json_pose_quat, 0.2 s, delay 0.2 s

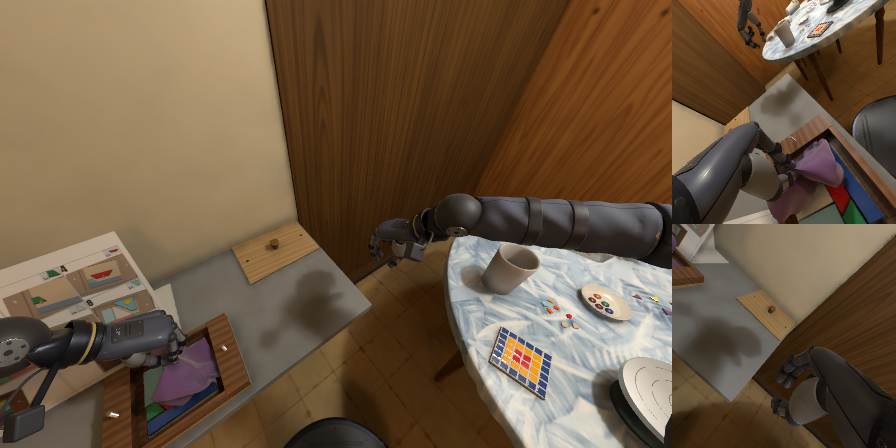R 483 -124 174, 0 0 -100, 70 71 0, 21, tips 15 29 124, 24 64 125, 6 64 125, -10 40 66, -22 39 60. L 286 328 111, 0 0 -100, -57 82 0, 0, tips 16 -32 124, 22 -46 124, 7 -45 124, -10 -43 56, -22 -42 51. Base. Camera 133 0 616, 73 0 -68, -1 -100 0
{"right": {"position": [0.483, -0.124, 0.174], "rotation": [0.001, 0.379, 0.926, 0.000], "gripper": 0.021, "thumb": [0.015, 0.029, 0.124], "index": [0.024, 0.064, 0.125], "middle": [0.006, 0.064, 0.125], "ring": [-0.010, 0.040, 0.066], "little": [-0.022, 0.039, 0.060]}, "left": {"position": [0.286, 0.328, 0.111], "rotation": [0.001, 0.298, -0.955, 0.002], "gripper": 0.000, "thumb": [0.016, -0.032, 0.124], "index": [0.022, -0.046, 0.124], "middle": [0.007, -0.045, 0.124], "ring": [-0.010, -0.043, 0.056], "little": [-0.022, -0.042, 0.051]}, "base": [0.000, 0.000, 0.000]}

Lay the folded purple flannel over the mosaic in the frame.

{"right": {"index": [0.024, 0.065, 0.125], "middle": [0.006, 0.065, 0.125], "little": [-0.021, 0.039, 0.060]}, "left": {"position": [0.268, 0.352, 0.079], "rotation": [0.001, 0.299, -0.954, 0.001], "thumb": [0.017, -0.043, 0.120], "index": [0.021, -0.040, 0.122], "middle": [0.006, -0.041, 0.121], "little": [-0.021, -0.041, 0.051]}}
